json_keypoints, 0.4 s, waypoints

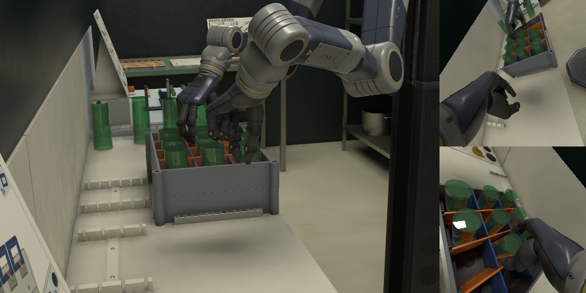R 482 74 133, -1 -1 -100, 77 64 -1, 59, tips 15 10 125, 24 84 125, 6 84 125, -10 41 64, -21 39 58. L 465 456 192, 0 0 -100, -42 91 0, 5, tips 15 -32 124, 16 -61 125, 6 -43 74, -10 -40 66, -21 -39 60. Base. Camera 653 1382 475, -15 -95 -27, -99 17 -3
{"right": {"points": [483.0, 74.3, 253.0, 451.8, 48.1, 133.4, 512.5, 99.1, 132.7], "thumb": [15.5, 9.6, 124.5], "index": [24.2, 83.8, 125.2], "middle": [6.2, 83.9, 124.7], "ring": [-10.3, 40.9, 64.3], "little": [-21.4, 39.4, 57.9]}, "left": {"points": [465.0, 456.2, 311.6, 459.7, 467.4, 191.5, 470.5, 444.4, 191.6], "thumb": [15.1, -32.0, 123.7], "index": [15.8, -61.4, 125.1], "middle": [6.1, -43.5, 73.9], "ring": [-10.0, -40.4, 65.8], "little": [-21.4, -38.8, 59.6]}, "base": [0.0, 0.0, 0.000]}

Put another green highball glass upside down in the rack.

{"right": {"points": [483.7, 73.9, 268.9, 452.3, 47.5, 149.2, 513.4, 98.9, 148.5], "thumb": [15.5, 9.0, 124.5], "index": [24.1, 84.3, 125.2], "middle": [6.1, 84.1, 124.8], "ring": [-10.3, 40.0, 65.8], "little": [-21.6, 39.4, 59.3]}, "left": {"points": [464.8, 456.2, 311.6, 459.7, 467.3, 191.6, 470.3, 444.6, 191.7], "thumb": [15.1, -31.8, 123.7], "index": [14.9, -60.4, 124.9], "middle": [6.5, -43.5, 73.4], "ring": [-10.0, -40.3, 65.8], "little": [-21.4, -38.9, 59.2]}, "base": [0.1, 0.0, 0.000]}
